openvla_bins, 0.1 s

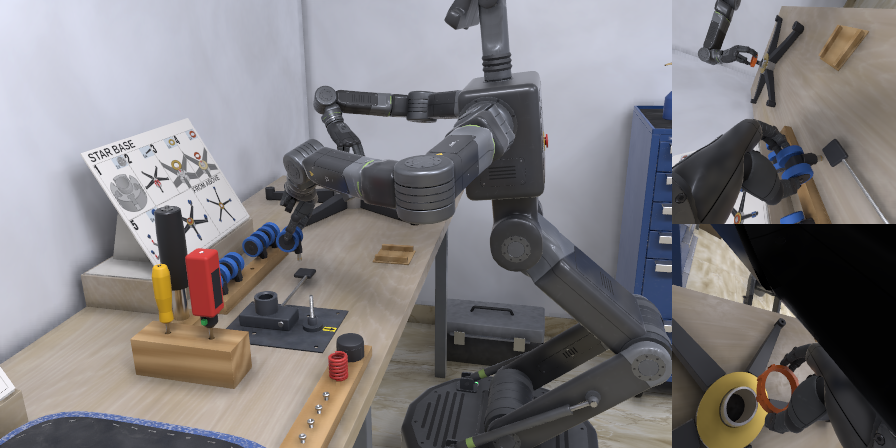R 45 -174 1950, 4 95 32, 57 24 -78, 70, tips 14 4 124, 24 90 126, 6 88 125, -11 43 56, -22 42 51. L -96 13 1415, -40 83 39, -24 32 -92, 41, tips 16 -19 124, 24 -74 125, 6 -74 125, -10 -43 56, -22 -42 51. Base. Camera 591, -4 -95 -32

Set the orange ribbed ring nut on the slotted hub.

129 126 137 127 117 124 148 128 128 128 128 128 128 128 128 128 128 128 128 128 128 128 128 128 128 128 128 128 68 128 128 128 128 128 128 128 128 128 128 128 128 128 128 128 128 128 128
